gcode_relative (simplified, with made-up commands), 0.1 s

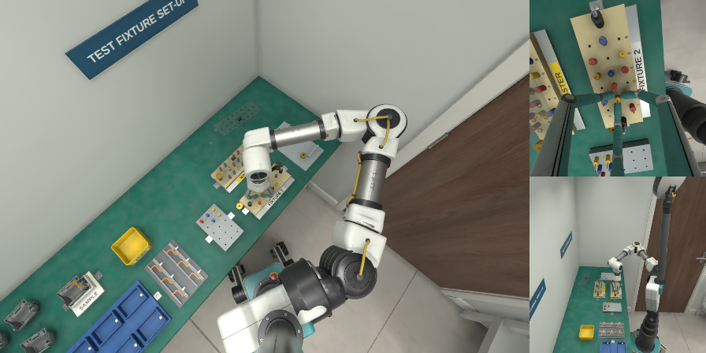R 410 -122 34, 0 0 -100, -95 32 0, 13, tips 0 -14 198, 11 7 198, -11 6 199. Base. Camera 153 -30 937, 33 -15 -93, -42 -91 0

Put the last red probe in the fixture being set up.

G91 G1 X0.0 Y0.7 Z3.4 A0.0 B0.0 C0.0 S17.5
M100 (thumb) 0.0 -1.6 0.7
M100 (middle) -1.4 0.8 0.2
